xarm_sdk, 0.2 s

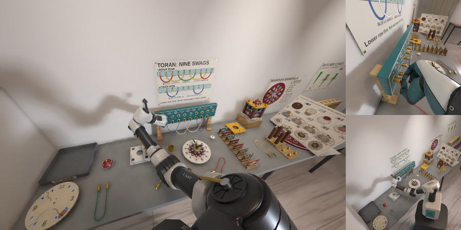R 566 -456 201, 44 -29 -85, -55 -83 0, 0, tips 15 41 105, 19 53 107, 6 44 67, -10 41 60, -22 41 53. Base. Head -45 35. Camera 57 -66 717, 58 -58 -58, -71 -71 0
arm.set_servo_cartesian([566.2, -455.9, 200.6, -179.8, -31.8, -33.6])
arm.set_gripper_position(0)
arm.move_thumb(14.9, 41.4, 104.7)
arm.move_index(19.1, 53.4, 106.8)
arm.move_middle(6.5, 43.9, 66.5)
arm.move_ring(-9.9, 41.2, 59.7)
arm.move_little(-21.7, 41.0, 53.0)
base.move(0.0, 0.0, 0.0)
head.move(-44.9, 35.0)

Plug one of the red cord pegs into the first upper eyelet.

arm.set_servo_cartesian([561.9, -453.4, 204.2, -179.9, -31.7, -33.4])
arm.set_gripper_position(110)
arm.move_thumb(17.9, 25.8, 106.9)
arm.move_index(17.5, 65.5, 107.7)
arm.move_middle(6.4, 43.3, 73.9)
arm.move_ring(-9.9, 40.7, 65.3)
arm.move_little(-21.0, 39.5, 58.2)
